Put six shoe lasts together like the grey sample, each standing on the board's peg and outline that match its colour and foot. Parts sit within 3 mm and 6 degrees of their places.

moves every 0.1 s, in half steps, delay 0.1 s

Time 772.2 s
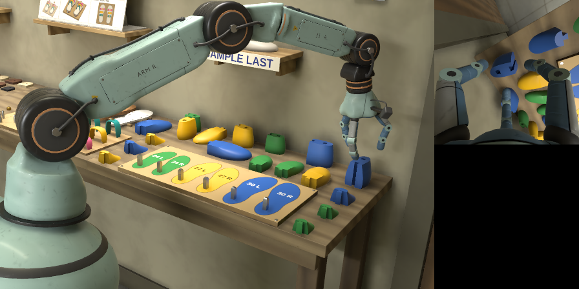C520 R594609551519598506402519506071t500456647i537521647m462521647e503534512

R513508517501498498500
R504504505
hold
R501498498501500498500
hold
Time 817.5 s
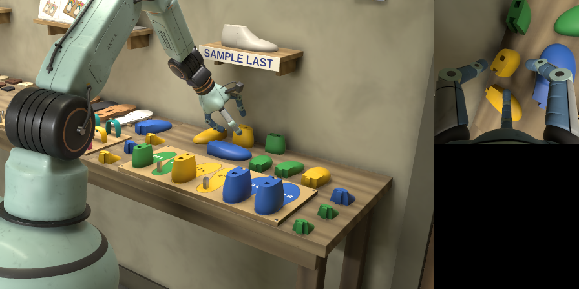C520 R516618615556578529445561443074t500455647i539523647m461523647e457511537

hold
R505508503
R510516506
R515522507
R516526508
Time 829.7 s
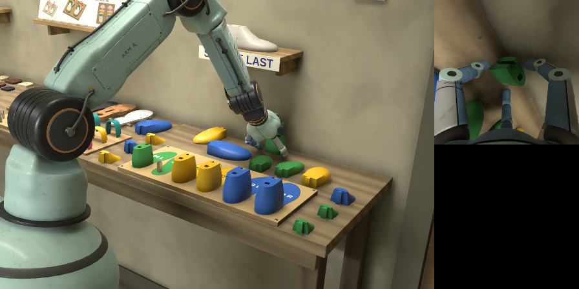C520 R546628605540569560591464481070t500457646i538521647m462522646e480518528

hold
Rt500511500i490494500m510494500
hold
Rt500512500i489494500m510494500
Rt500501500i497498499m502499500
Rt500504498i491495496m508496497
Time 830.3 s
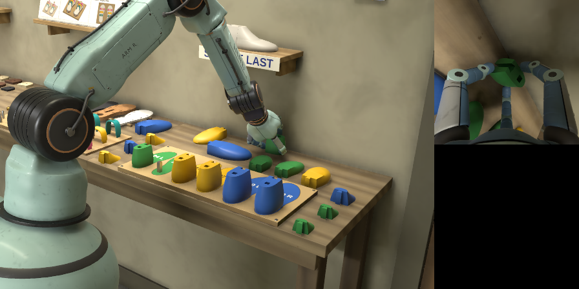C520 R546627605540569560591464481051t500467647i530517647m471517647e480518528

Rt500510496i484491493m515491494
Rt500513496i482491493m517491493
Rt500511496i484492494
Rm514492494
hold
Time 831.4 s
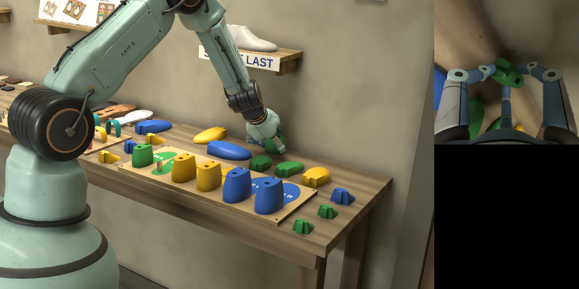C520 R545625602540569560591464481042t500470645i525513644m474513645e478514526

R478472466489484491500m513494495
R477478468483472485500
R477486468477460479500
R476490469474452477500i489494496
R476494469474448477500
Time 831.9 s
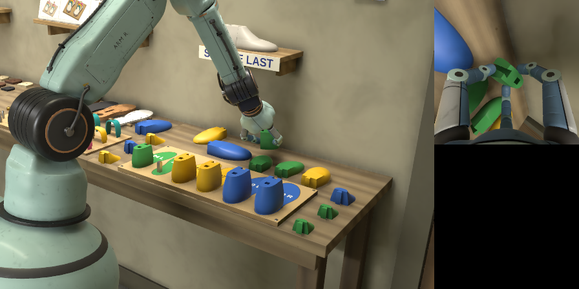C520 R539619594536572559588452504042t500470645i525514645m475513645e474507521

R476494469477448477500
R476494469478448475500
R476494469479446476500
R475494471480446479500
R476492469481446477500
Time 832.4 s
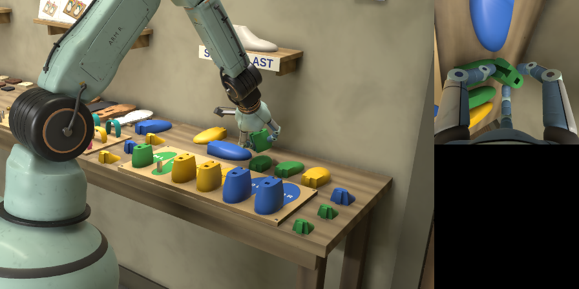C520 R532617585524578557556441558042t500470645i525513645m475513645e471502514

R476494469483446478500
R476494469486444477500m512493495
R476494469487444478500
R475492471487444478500
R473492475486444477500
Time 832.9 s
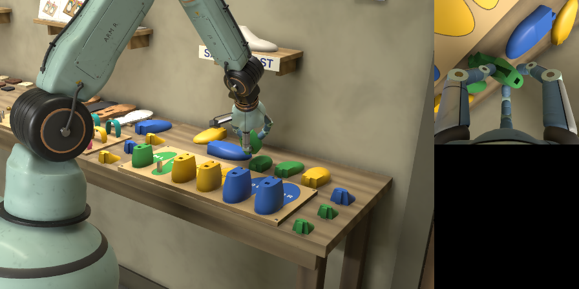C520 R526615577513582555510444582042t500470645i525513645m475513645e470499511

R470494480482446475500
R466496487480450472500
R463498492475452471500
R461496495471452471500
R461496495471450471500
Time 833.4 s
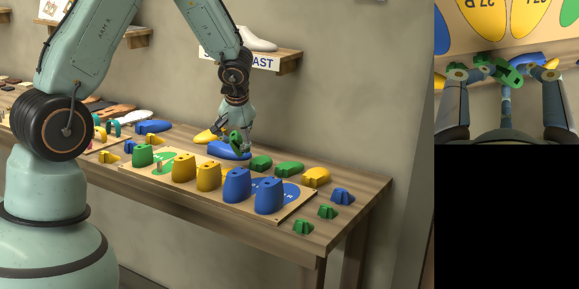C520 R517614572509589544456464582042t500470645i525513645m475513645e464495509

R461496495472450474500
R461496495469450477500
R461496495468448479500
R462496494469448481500
R462496494467448485500
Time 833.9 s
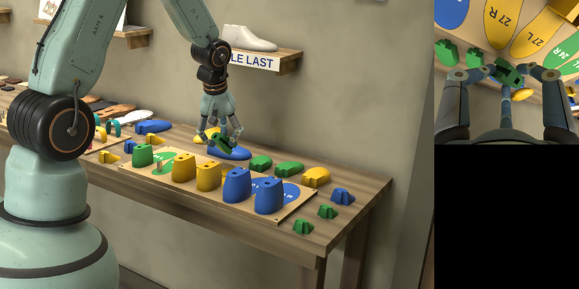C520 R505613570516596522414502551042t500470645i525513645m475513645e455492510

R463496496466448487500
R463496496468446488500i490494496m512493494
R461498495467446489500
R461498495465448493500
R461498495464448495500m512493495
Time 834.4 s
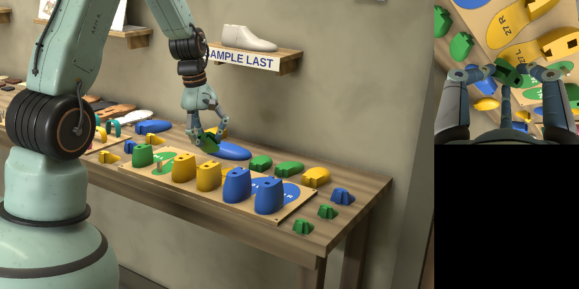C520 R495612568521598503402521505042t500470645i525513645m475513645e451492512

R460498492464450495500
R460500492465450496500
R458500491464450497500
R458500491462452498500
R461500491461452500500
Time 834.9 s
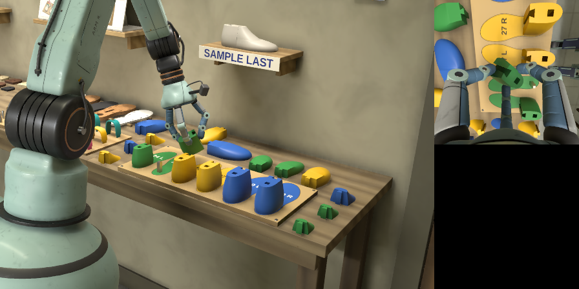C520 R485612566530594482414518452042t500470645i525513645m475513645e447493518

R461502491460454501500
R460502492458454503500
R460500492458456508500
R458500491457458509500
R465504488460464509500
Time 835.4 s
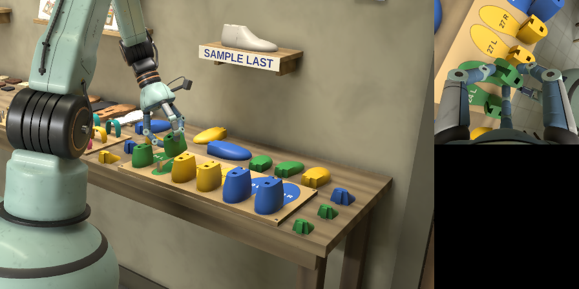C520 R474612563541583463445491417042t500470645i525513645m475513645e443497526

R473512486465472507500
R482514491475482506500
R490514501488490504500
R495510504
R498504503
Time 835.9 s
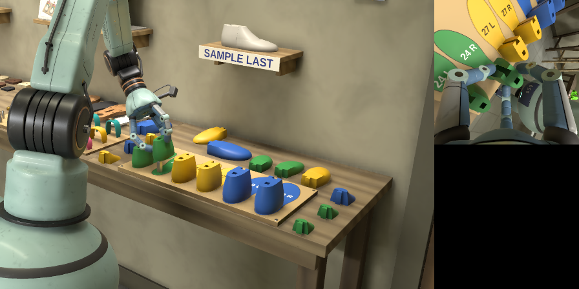C520 R467615560546574452467464413042t500470645i525513645m475513645e439503534

hold
hold
R502500501502502504500t500510497m511492495
R502500501504506509500
R503502499506512513500
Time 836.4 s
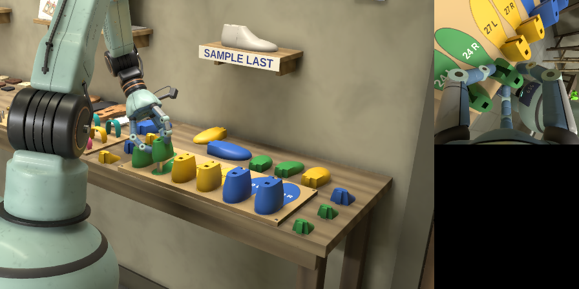C520 R467615561544576452467465413042t500470645i525513645m475513645e440503534

R504504500508514514500
R503510499505508510500
R501514498501504505500
R498518499
R500522500
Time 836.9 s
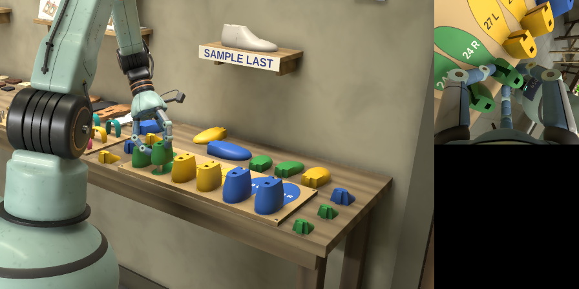C520 R468618561533581452463465414041t500470645i525513645m475513645e443502533

R500524500
R500524500
R500518500
R500510500
R500504500
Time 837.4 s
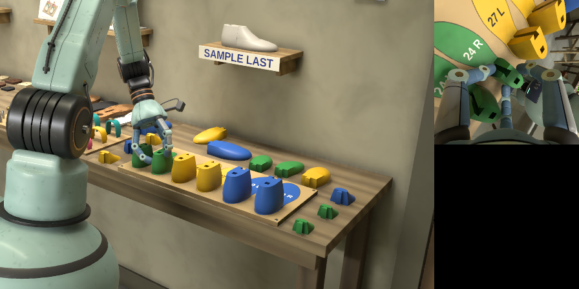C520 R468623561533581452463465414041t500470645i525513645m475513644e443505536

hold
hold
R500502500t500505499i495497499m506496498
Rt500499500i499500500m500499500
Rt500498500i501501500m498501500
Rt500496500i503502500m496502500
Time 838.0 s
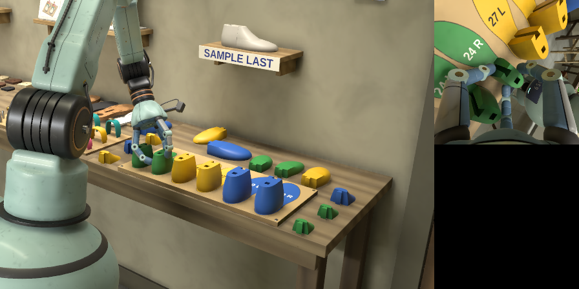C520 R468624561533581452463465414044t500469645i526513645m474513645e443506536

Rt500492500i507505500m493504500
Rt500493501i508506501m491506502
Rt500495501
Ri503502501m497503501
R500494500
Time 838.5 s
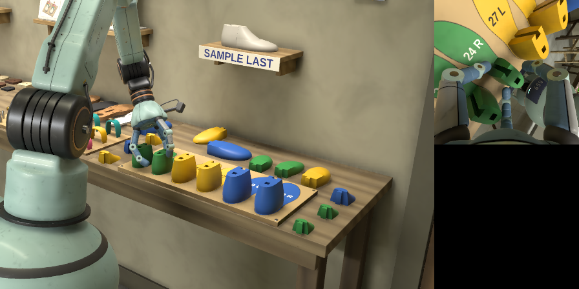C520 R468624561533581452463465414063t500461646i535519646m465519646e443506536

R500484500i500501500
R500470500t500499500
R502454501
R516448500504506498500
R537454501513516494500
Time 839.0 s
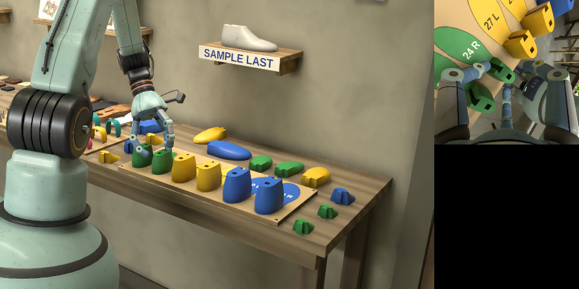C520 R468616561533581453462465414064t500460646i535520646m465520646e443502533

R563466500520528491500t500488500i511506500m489506500
R589478500526540488500t500487500i512506500m488507500
R607486501531548488500
R609490500532550489500
R612490500532554489500
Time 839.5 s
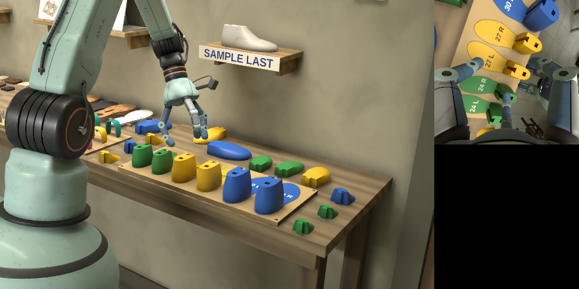C520 R490609561526589462432488427089t500447646i546526646m454526646e450498524

R612490500529554490500
R612490500528554491500
R612490500527554493500
R612490500526556495500
R609492500525556497500
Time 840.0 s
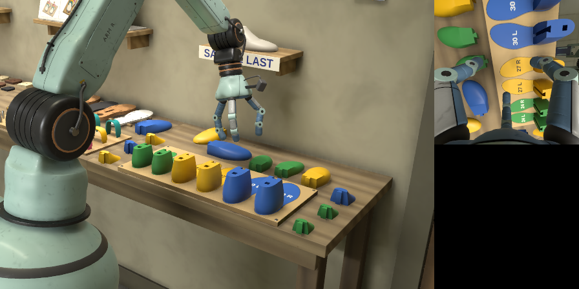C520 R520606561516596476405509471091t500447646i546526646m453527646e462500520

R609502500523556497500
R605518500521552501500
R600534500520552502500
R599548499520552502500
R593556500517548503500
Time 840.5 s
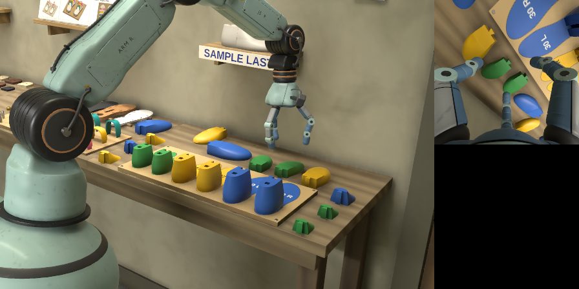C520 R549611561506599490404508525091t500447646i546526646m453527646e480512520

R591556501516546505500
R574548500513540505500
R551534500508528502500
R528518500504516500500
R511508502
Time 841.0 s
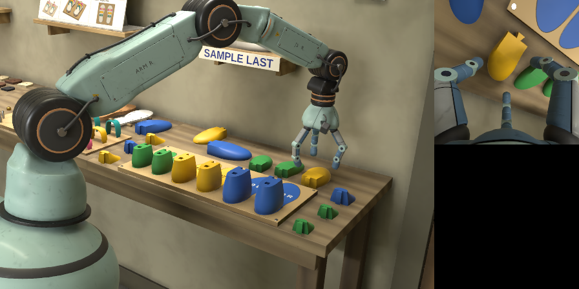C520 R569623562500600501419499559091t500447646i546526646m453527646e498533520

R502502501
hold
hold
R500508500
R502518501
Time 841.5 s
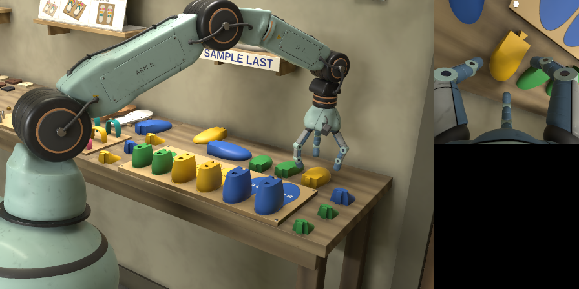C520 R570623562500600501419499559091t500447646i546526646m453527646e498534520

R502526501
R501530498
R501528498
R500526500
R499520502
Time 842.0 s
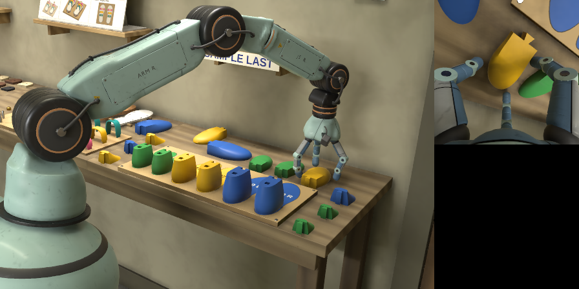C520 R570630562500600501419499559091t500447646i546526646m453527646e500537521

R500514500
R500508500
Ri500501501
Rt500507501i494497501m506497501
Rt500513501i489494501m511494501
Rt500512500
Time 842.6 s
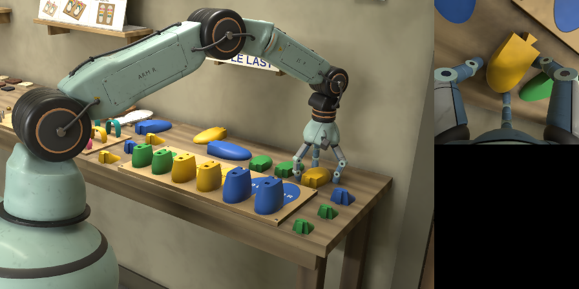C520 R570632562500600501419499559090t500447646i547526646m454527646e500538521

Rt500511500i490494500m510494500
Rt500501499i499499499m501499499
Rt500504499i494497499m506497499
Rt500508498i490494498m510494498
Ri489494499
Rt500509499m511493499
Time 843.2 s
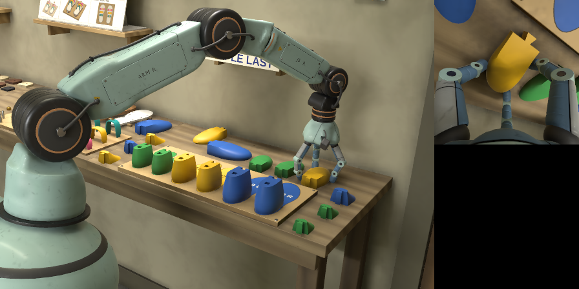C520 R570632562500600501419500559075t500456646i540523646m461523646e500538521

Rm510493499
Ri493495500m509493499
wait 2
R500500500i494494499m508492498
R500490500
R498470499
R491454499
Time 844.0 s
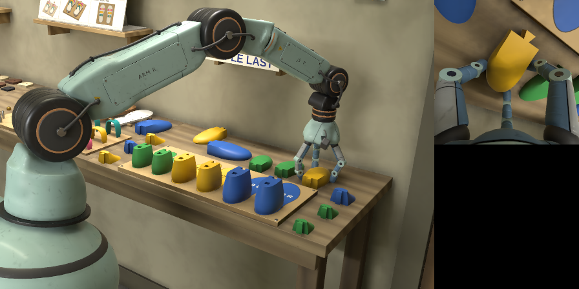C520 R570631562500600501419499559072t500455647i537522646m462523646e500538521

R471454499m507491499
R447460499
R421466495499498502500
R405472495
R398474495
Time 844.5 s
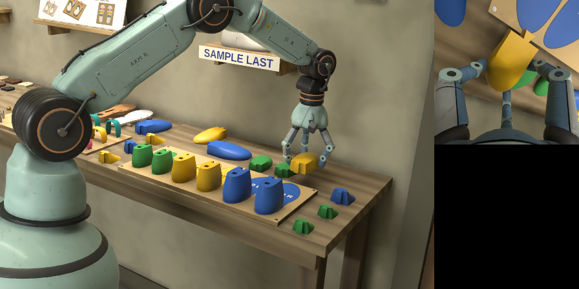C520 R559621561500600501419499558072t500455647i537522646m462522646e491523519

R395476493499498502500
R395476493t500510498i496494499m506491498
R396476494499498502500
R398476495
R401478494499498502500
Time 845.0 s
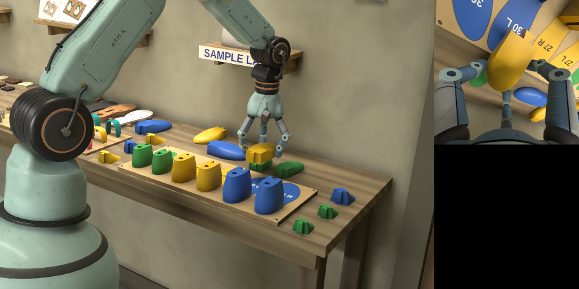C520 R530614559500600501418499557072t500455647i537522646m462522646e473503515

R415484494
R438492495501500503500
R464504497
R486510501499500502500
R496508502
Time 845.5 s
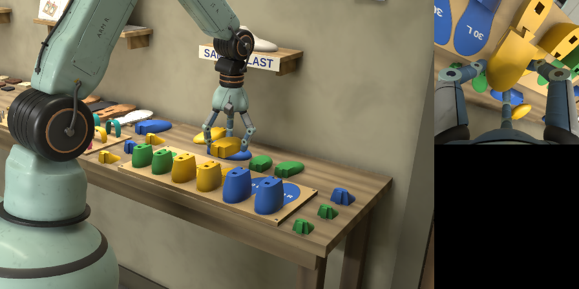C520 R510612558499600501418499557072t500455647i537521646m462522646e462495511

Ri497494499
hold
R501500498
hold
hold
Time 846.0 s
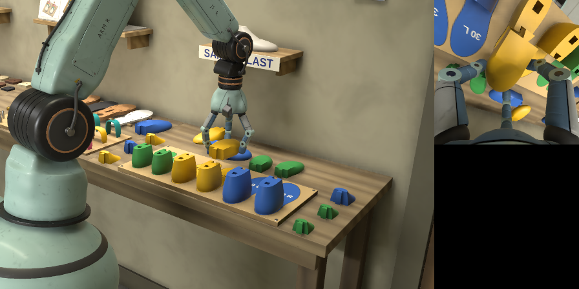C520 R510613558499600501418498557072t500455647i538521646m462522646e462495512

R505496496498500499500
R506496494497500498500
R499502497
R495508501500498500500
R495508501
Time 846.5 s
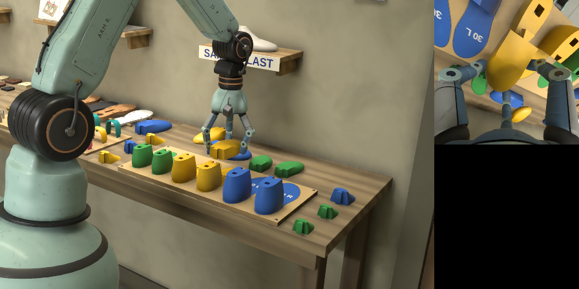C520 R510613558500600500417500556072t500455647i538521646m462522646e462495512

R497506501
R500506500
R500506500
R500506500
R500506500
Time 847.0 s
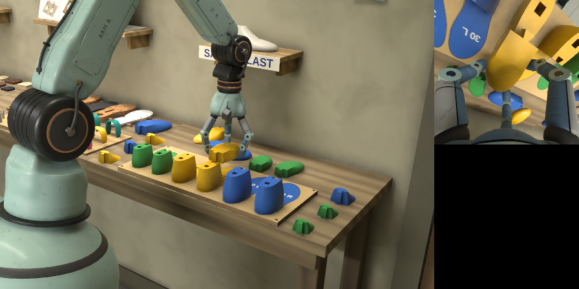C520 R510615558499600500417500556072t500455647i538521646m462522646e462496512

hold
hold
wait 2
R500506500
R500516500
R500526500
